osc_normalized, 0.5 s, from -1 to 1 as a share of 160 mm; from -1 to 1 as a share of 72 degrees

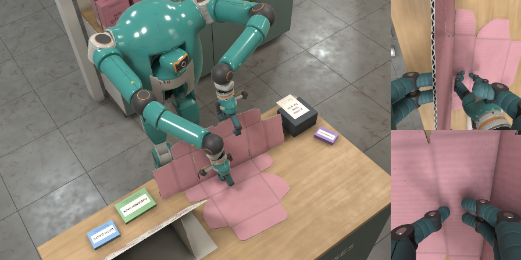R 626 -21 23, 5 17 -98, -100 -1 -5, 15, tips 0 -17 146, 12 16 147, -12 15 147. L 539 53 183, 25 0 -97, 97 0 25, 40, tips 0 29 130, 12 -28 131, -12 -28 130. Base. Camera 1451 -442 1459, -59 23 -77, 45 89 -8

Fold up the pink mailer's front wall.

[0.000, 0.000, 0.000, 0.000, 0.000, 0.000, 0.70, 0.000, 0.000, 0.000, 0.000, 0.000, 0.000, 0.000, 0.000, 0.000, 0.175, 0.005, 0.047, 0.000, 0.003, -0.001, 0.40, 0.000, 0.000, 0.000, 0.000, 0.000, 0.000, 0.000, 0.000, 0.000, 0.000, 0.000, 0.000]
